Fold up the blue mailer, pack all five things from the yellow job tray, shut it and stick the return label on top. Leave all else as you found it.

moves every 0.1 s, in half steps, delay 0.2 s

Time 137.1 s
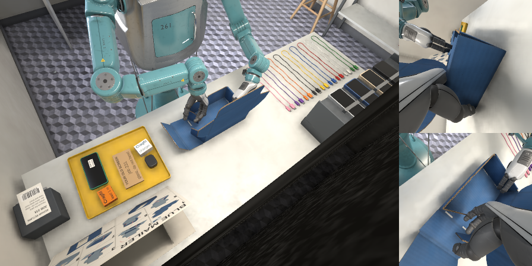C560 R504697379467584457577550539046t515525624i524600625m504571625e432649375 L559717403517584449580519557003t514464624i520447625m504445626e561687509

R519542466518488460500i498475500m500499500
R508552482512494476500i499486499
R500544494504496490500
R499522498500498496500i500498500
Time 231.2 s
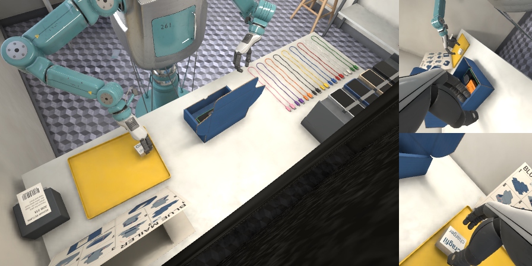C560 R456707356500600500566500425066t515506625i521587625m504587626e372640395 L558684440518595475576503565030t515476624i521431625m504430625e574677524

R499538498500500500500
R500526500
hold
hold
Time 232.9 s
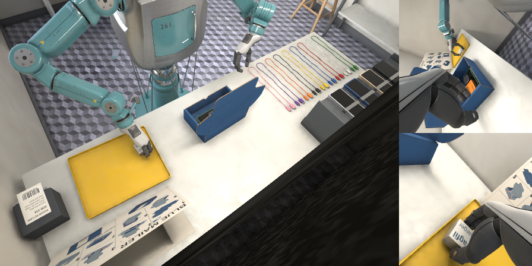C560 R456716356500600500566500425044t515514625i521573626m504572626e374644395 L557684440518595475576503565030t515476624i521431625m504430625e574676524

Rt501520497i500490498m500493498
Rt501521497i500488498m500493498
Rt501521497m500492498
Rt501521496i500487497
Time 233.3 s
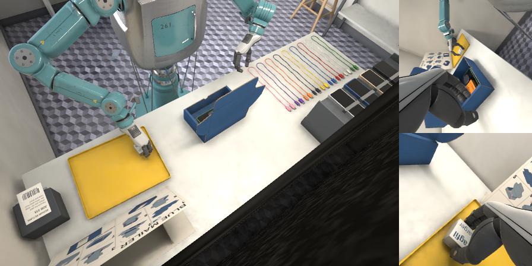C560 R456716356500600500566500425041t515516624i521572625m504572626e374644395 L557684440518595475576503565030t515476624i521431625m504430625e574677524

hold
hold
hold
hold
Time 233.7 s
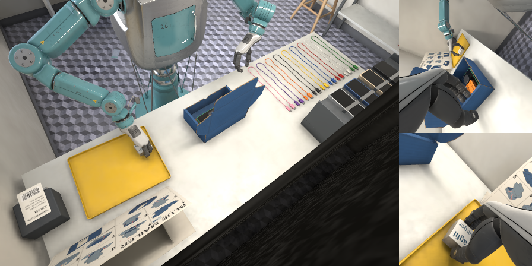C560 R456716356500600500566500425041t515516624i521572625m504572626e374644395 L557684440518595475576503565030t515476624i521431625m504430625e574676524

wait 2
R500488500
R500468500
R500448500
R500438500
R500450500
R500474500
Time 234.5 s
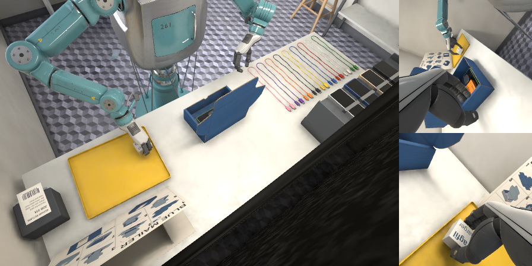C560 R456709356500600500566500425041t515516624i521572625m504572626e372639394 L557684440518595475576503565030t515476624i521431625m504430625e574676524

hold
hold
hold
R521478513500502500500
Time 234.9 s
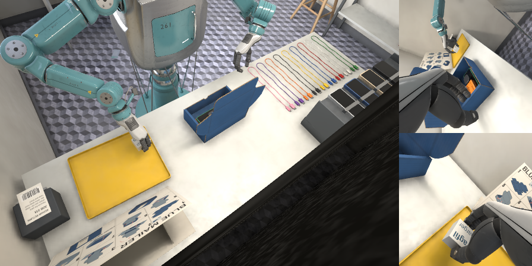C560 R456704356500600500566500425041t515517624i521572625m504572626e371637394 L557684440518595475576503565030t515476624i521431625m504430625e574677524

R545458529500504500500
R574450547500506500500
R589456558501508502500
R602470564501508502500
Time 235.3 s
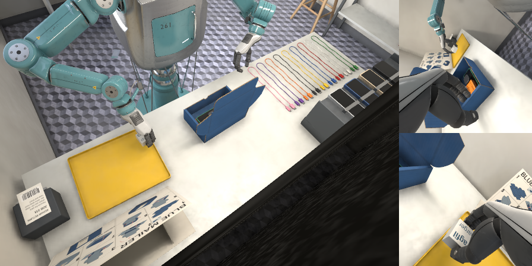C560 R464697362500600500564500423041t515517624i521572625m504572626e376642392 L557684440518595475576503565030t515476624i521431625m504430625e574676524

R607486566500506500500e621582467
R613496564500506500500e633572475
R617498558500504500500e641560485
R618500551e643546495
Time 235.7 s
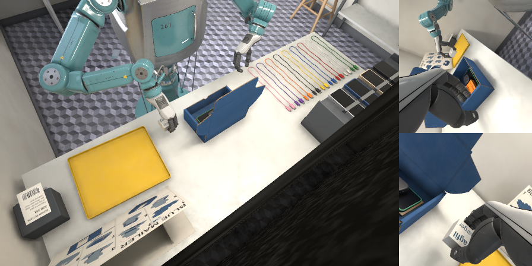C560 R486693375500600500560500420041t515517624i521572625m504572626e400659385 L557684440518595475575503566030t515476624i521431625m504430625e574677524

R617504547e634534505
R603524540e608528516
R582546531e575526523
R546570518e530526525
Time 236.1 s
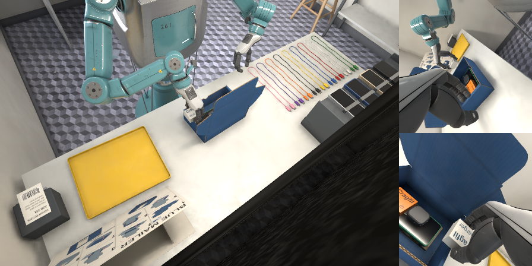C560 R510695385499600500559501419041t515517624i521572625m504572626e428667386 L558684440518595475575503566030t515476624i521431625m504430625e574677524

R516578506
R498566501
R496544500
R497526499
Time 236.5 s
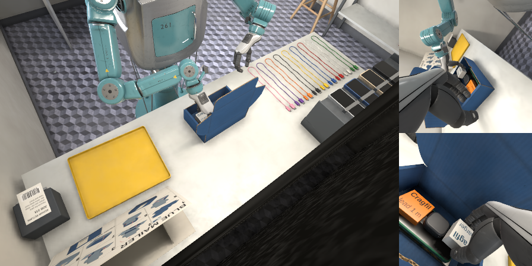C560 R516709387500600500559500419041t515516624i521572625m504572626e431672391 L557684440518595475576503565030t515476624i521431625m504430625e574676524

hold
hold
hold
R498504501498500505500t503521496i499489498
R500498500495500509500
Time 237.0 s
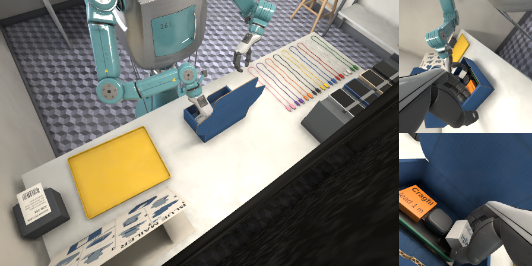C560 R517710387501600500559500419041t515516624i521571625m504571626e430673391 L557684440518595475576503565030t515476624i521431625m504430625e574676524

R503500501490500517500
R503502503484500524500
R503502503481500527500
R503504503478500526500
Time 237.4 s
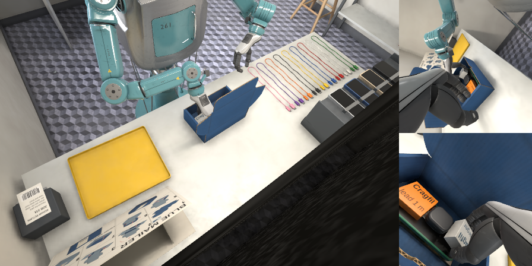C560 R517710387489599493559501419041t516516624i521572625m504572626e437672391 L557684440518595475576503565030t515476624i521431625m504430625e574677524

R503506503480500526500
R504506505482500525500
R505504502485500521500t500521496i499487497
R505506502486500519500e535490505
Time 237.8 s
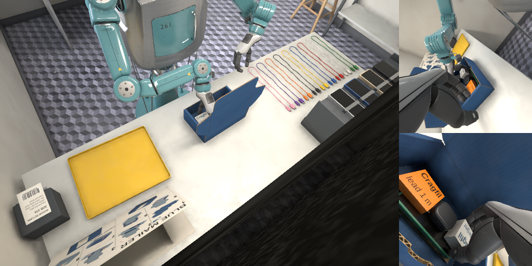C560 R517711387471594479559500419041t517516624i521572625m504572626e446671393 L557684440518595475576503565030t515476624i521431625m504430625e574676524

R503506503492500512500
R501508502
hold
hold
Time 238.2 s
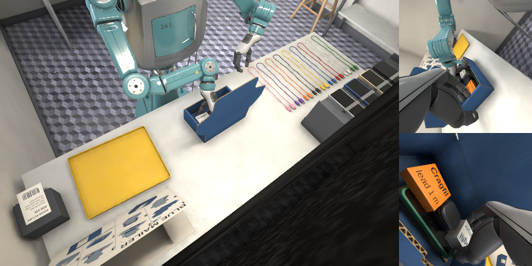C560 R517712387463589473559500419041t515516624i520572625m504572626e452669394 L557684440518595475576503565030t515476624i521431625m504430625e574677524

hold
Rt500511499i500494499m501496499
Rt501500500i501500500m500499500
Rt500499500i500501500m500501500
Rt500499500i500502500m500502500
Rt500499500i500503500m500503500
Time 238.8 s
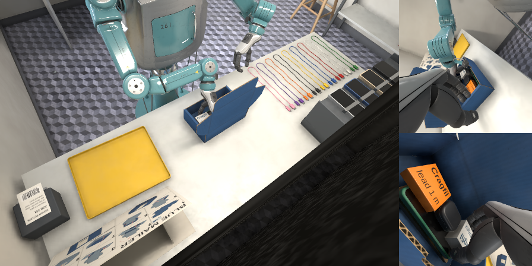C560 R517712387463589473559500419043t516514624i520572625m504572626e452670394 L557684440518595475576503565030t515476624i521431625m504430625e574677524

Rt500499500i500504501m500503500
Rt500494500i501512501m500510500
Ri502514501
Rt500497500i502515500m500506499
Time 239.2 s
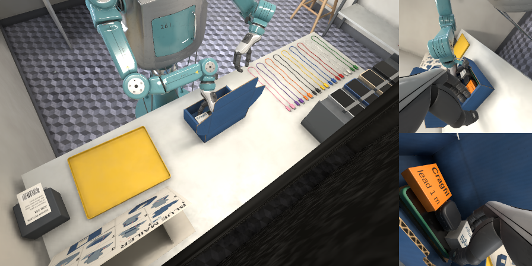C560 R517712387463589473559500419047t515512624i519573625m504575626e452670394 L557684440518595475576503565030t515476624i521431625m504430625e574677524

Rt500501500i501503500
R500498500t500502500i500498500
R500496500i500496500
R500480500
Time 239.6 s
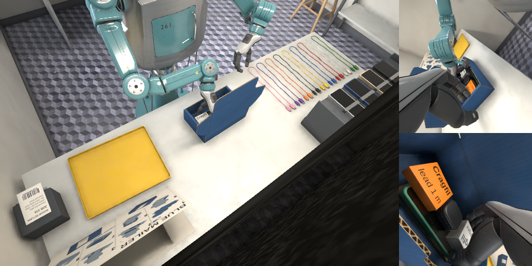C560 R517712387463589474559501419061t515509624i521586625m504583625e451670394 L557684440518595475576503565030t515476624i521431625m504430625e574677524

R500452500
R498428501501494497500
R494416500503484492500
R487426499509466485500
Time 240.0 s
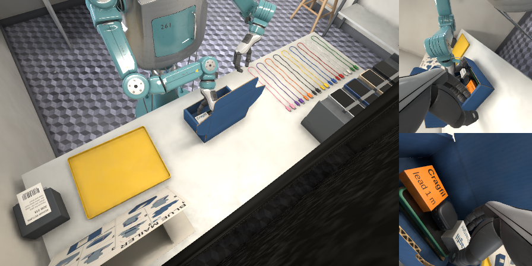C560 R517706387464589474559500419059t515510624i521583625m504583625e452667392 L558684440518595475576503565030t515476624i521431625m504430625e574677524

R478448500515448479500e409478453
R474466500517438473500e378478455
R472472501518434471500e360476465
R475476502516438472500e368476479
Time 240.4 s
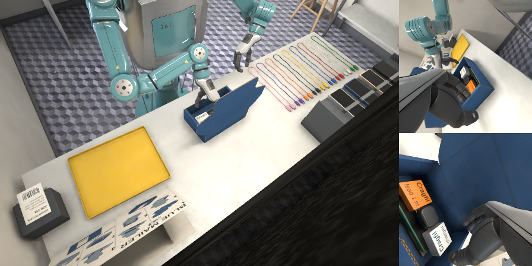C560 R514692387483595473579497439059t515510624i521583625m504583625e435663384 L558684440518595475576503565030t515476624i521431625m504430625e574676524

R480482500514450477500e393474488
R488488498511468485500
R495496498506486493500
hold
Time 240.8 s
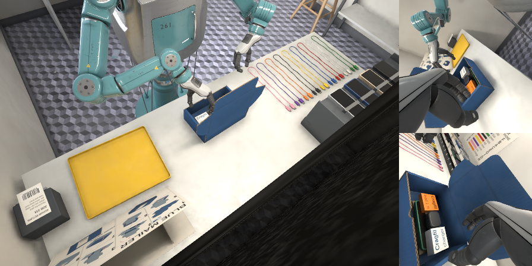C560 R511688388510598481595486474059t515510624i521583625m504583625e414658380 L557684440518595475576503565030t515476624i521431625m504430625e574677524

R500502500502500499500
hold
hold
B499499500
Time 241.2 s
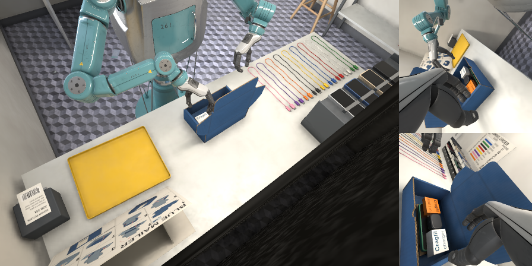C560 R510687388512598483596484477059t515510624i521583625m504583625e412657380 L558684440518595475576503565030t515476624i521431625m504430625e574677524

B495492503
B487480508
B478468513
B473461516
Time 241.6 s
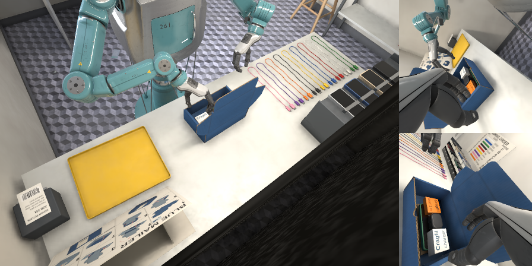C560 R508688388512598484596485478059t515510624i521583625m504583625e409657380 L554684441518595475575503566030t515476624i521431625m504430625e569677525

B472460516
B477466513
B485478509
B494491504
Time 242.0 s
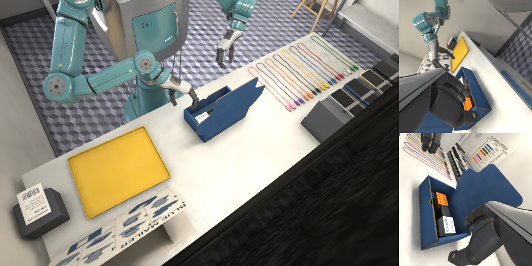C560 R492687391513598484597484482059t515510624i521583625m504583625e394657378 L536683445520595476572503570030t515476624i521431625m504430625e548677530

hold
hold
hold
hold
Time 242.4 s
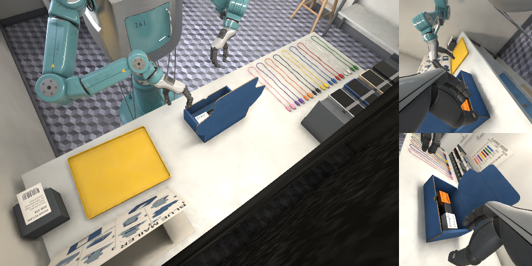C560 R490687391513598484597484483059t515510624i521583625m504583625e392657377 L534684446520595476571503570030t515476624i521431625m504430625e545677531

hold
R501500497498496501500 L504500498
R497496482494482502500t500502500i500498500m500499500 L525500487500502500500t500506500i500494500m500494500
R493492462489462505500t500507500i500495500m500498500 L550500475502506499500t500512500i500488500m500489500
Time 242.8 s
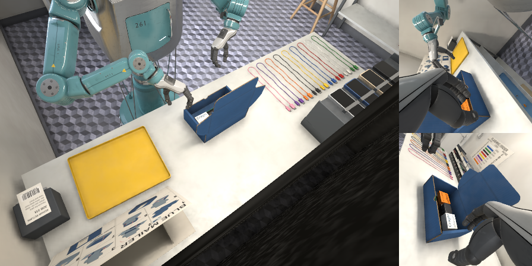C560 R490687391513598484597484484059t515510624i521583625m504583625e392657377 L534684445520595476571503570030t515476624i521431625m504430625e545677531

R494488444483444507500t500502500i500499500m500499500 L576500460502510499500m500489500
R497486434480434508500 L592500451504512498500
R502484432479430511500 L600500448505518496500
R508488436478428514500 L598498444505528491500e534464419
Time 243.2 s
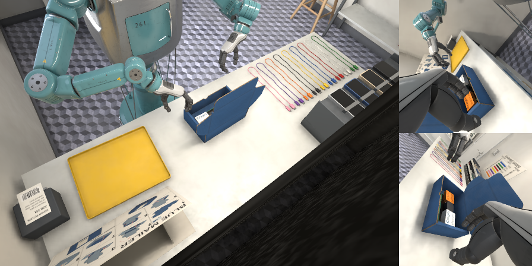C560 R489685380515596478597489521054t515513625i521581625m504582625e388647373 L548684438518595476576502565053t515487624i521419625m504419625e551672523

R515492442478426516500 L589498444505544485500e532456409
R519496447477426518500 L579498446506556478500e529444403
R522496450477426518500 L566496451506562474500
R522496450476426516500 L557496455506564474500
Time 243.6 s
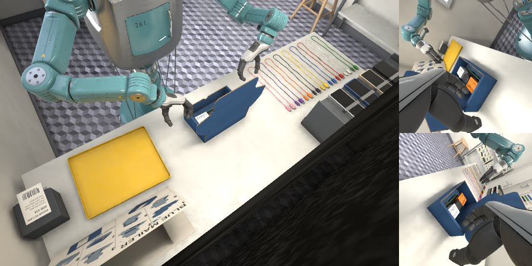C560 R492683367518594472574506567055t515512624i521582625m504582625e397640370 L567684426520595475591492540054t515488624i521419625m504418625e558663505

R521498450476428516500 L551496457506562474500
R521498450477430518500 L549496460506560474500
R517498456480442515500 L539498469506550478500
R512498467485456511500 L529498477504536483500
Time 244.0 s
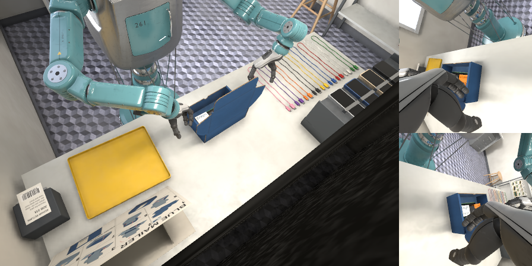C560 R496683356523592468528525592055t515512624i521582625m504582625e415636370 L579683417524592469596474496054t515488624i521419625m504418625e560649487

R508498482490476506500 L514500488501520491500
L504500494
R499500498
L500500500
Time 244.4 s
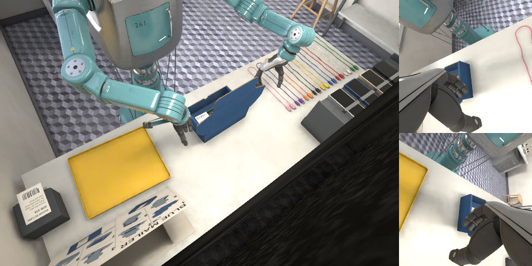C560 R498682352525591466507533594055t515512624i521582625m504582625e424633372 L583682414524591466592467479054t515488624i521419625m504418625e559643480

R499502498500500500500 L500500500
hold
hold
R509502507t500504500i500495500m500495500 L491502493502502499500t500494500i500505500m500505500
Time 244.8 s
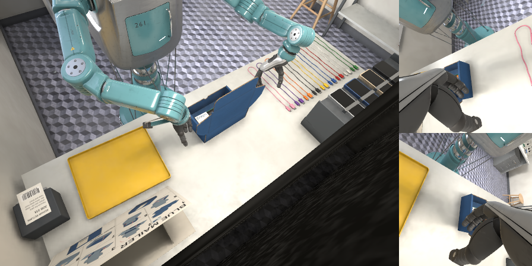C560 R498682352525591466507533594055t515512624i521582625m504582625e424633372 L583682414525591466592467479054t515488624i521419625m504418625e559643480

R519504514498498501500 L481506486
R522506517t500504500i500495500m500495500 L478506483501502497500i500505500m500505500
R522506517498498501500t500504500i500495500m500495500 L479506485t500496500i500504500m500505500
R522506517t500504500i500495500m500495500 L479506485500502500500t500496500i500504500m500505500
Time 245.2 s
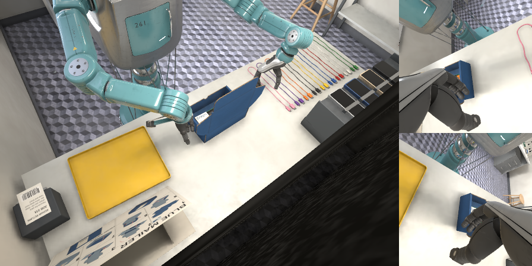C560 R501683354525590466506534594046t515516625i521577625m504577625e426633373 L580683412525591466591466478044t515483624i521424625m504423625e558644479

R522506517501496502500t500504500i500495500m500495500 L478506483500504500500t500496500i500504500m500505500
R521508515t500504500i500495500m500495500 L478506483t500496500i500504500m500505500
R521506515498498501500t500504500i500495500m500495500 L479506485502502499500t500496500i501504500m500505500
R521506515498498501500t500505500i500495500m500495500 L479508485502502499500t500496500i501504500m500505500
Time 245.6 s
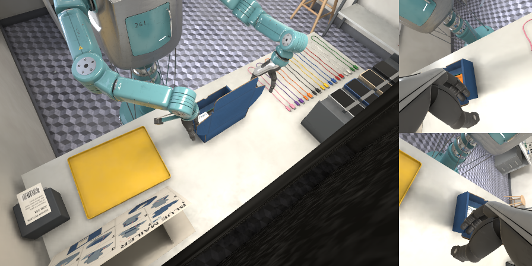C560 R506684357525591466504534594036t516520625i521571625m504571625e431633375 L575684408525591466591466476034t515478624i521429625m504429625e556645477

R520506516t499505500i500495500m500495500 L481506486t500496500i500504500m500505500
R513504510499502498500t499505500i500495500m500495500 L488504492t500496500i500504500m500505500
R504500505501504497500t500505500i500495500m500495500 L495500498498496501500t500495500i500504500m501500500
R499500503500504496500t500500499i500495500m501500500 L496500502496494502500t500498500i500504500m500499500
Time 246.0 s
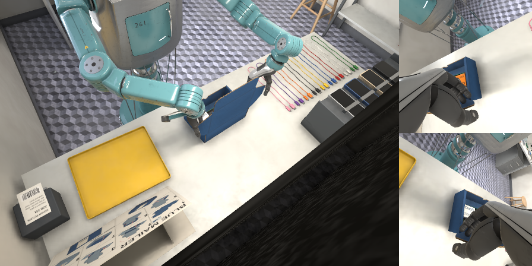C560 R510686360525590465504535594025t515526625i521564626m504565625e434634377 L571686406525591467590466475024t515474624i521434625m504435626e554646475

R499500503500506496500t500499500i500494500 L499500503496494502500t500501500i500504501
R499500503500506496500i500494500m500500499 L499500503496494502500i500504500
R498500501501506497500i500494500 L499500503496494502500i500505500
R499500503501506497500i500494500 L499500503497494503500i500506500
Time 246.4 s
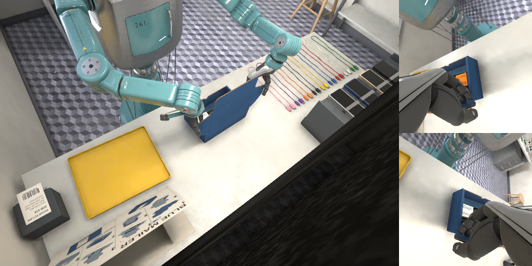C560 R509685361526590465508534594021t515525625i521558626m505565625e432635376 L571686406526590465592466480021t515473625i521439626m504434626e555648477

R499500503501506497500t500503499i500498499 L497502503497494503500i500505500
R497500503500506496500t501514497i499493497m500496499 L496500502496494502500i500506500
R497500503502508495500t501519495i499491495m500494498 L497500503494494502500t500498500i500503500m500501500
R492502512506518484500t501512497i500494497e454512484 L489502511487482510500t501486497i499507497m500505499
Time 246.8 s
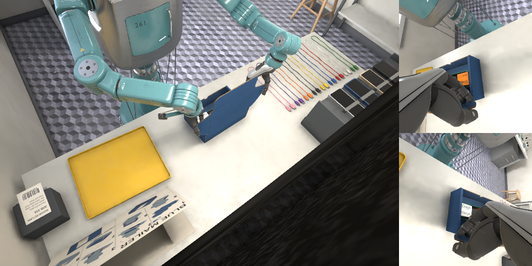C560 R509686361527590465513533593015t516529624i521551624m504565625e429636375 L570686406526590464593467485019t515474625i521445626m504434626e555649479

R488504524509528475500t501510497i500493497m500492497 L481506521477470518500t502476492i499513493m500508497
R483508537511540459500t501511496i499492496m500492497 L468508528465458525500t502474491i499514493m500510496
R486510545513548447500t502514495i499491496m500493497 L461508527453452528500t503478491i499513493m501512495
R489510548513544447500t503517494i499491496 L457510522452456526500m501509496
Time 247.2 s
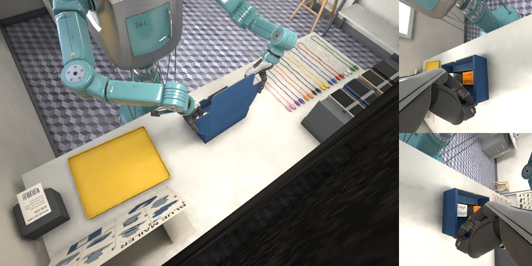C560 R507686366536586463536523590005t515534623i521548623m504561624e415641372 L567686410524586455597477508004t515464622i522452623m504437625e556660492

R498512546511534452500t504520492i499489494m500495498 L457510516457464522500t504478491i498514493m500508497
R505512543507526460500t504520492i499488494 L459510506464472517500t505480492i501513494m500502500
R510512539505522465500t504522492i498485493m500496500 L461510501469478515500t505477491i501516493
R518510534503516471500 L463510494472484511500i500516492
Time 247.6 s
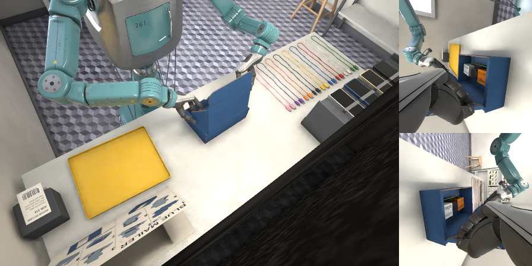C560 R507688375552574457563500577000t514537622i520548623m504555621e397652374 L558688413526574438592500538000t514463622i519452623m504445622e548676511

R523508529500512474500t505522492i500482492m500497500 L467508488475488508500i500519491m500504499
R524508522498510479500t504523491i498480490m500496499 L472506484481492506500t504478491i499520490m500505499
R524506516496508484500i498479490 L477506481486494502500
R524506510497504488500i498478488m500498499 L483504479487496501500
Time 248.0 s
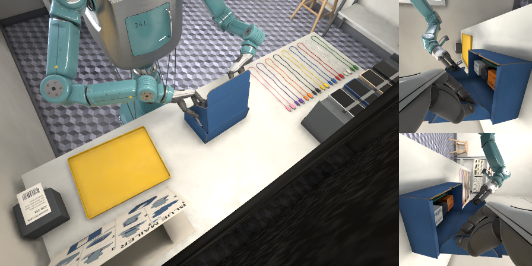C560 R511688381561564453570486570000t516538623i521549625m504552622e395662380 L552688411528564428588514546000t516462623i521451625m505448622e539683517

R522504506499500492500 L488504481491500499500
R514504503498498494500 L493504488494502500500i497522488m500501499
R507506501495498498500 L496504495497504497500
R495508498492494501500 L502506506500508494500
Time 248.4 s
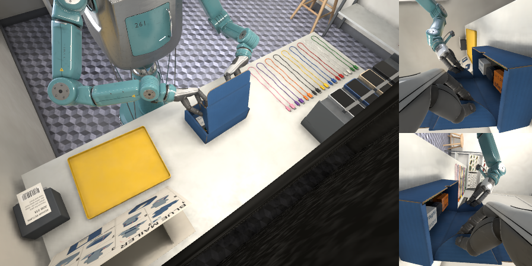C560 R514688382564559451570482569000t517537623i521550625m504551622e396666382 L549688408529559425586518547000t517462623i521450625m505449622e536685516

R487508495491490504500 L507508512501512491500
R489506494 L506506510t500477491
R497506497
R502504499498498501500t501522491i498477488
